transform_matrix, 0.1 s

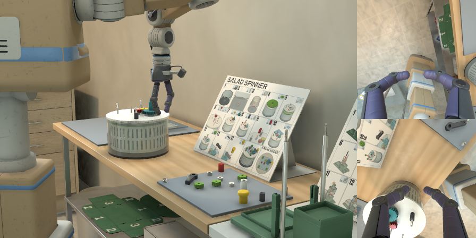R 342 -377 181, 0 -1 -100, -89 45 -1, 30, tips 0 -23 146, 0 23 147. L 481 176 251, -2 1 -100, 32 -95 -2, 26, tips 0 22 130, 0 -21 130. Base. Camera -1320 -585 500, 97 9 -21, 9 -100 -1
right matrix: -0.447 -0.894 0.003 0.342 -0.894 0.447 -0.006 -0.377 0.004 -0.005 -1.000 0.181; gripper: 0.030; thumb: 0.000 -0.023 0.146; index: 0.000 0.023 0.147
left matrix: 0.947 0.320 -0.016 0.481 0.320 -0.947 0.014 0.176 -0.011 -0.019 -1.000 0.251; gripper: 0.026; thumb: 0.000 0.022 0.130; index: 0.000 -0.021 0.130
base: 0.000 0.000 0.000

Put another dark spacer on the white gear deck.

right matrix: -0.630 -0.777 0.001 0.301 -0.777 0.630 -0.009 -0.433 0.006 -0.006 -1.000 0.167; thumb: 0.000 -0.023 0.145
left matrix: 0.947 0.320 -0.016 0.481 0.320 -0.947 0.015 0.176 -0.010 -0.019 -1.000 0.252; gripper: 0.027
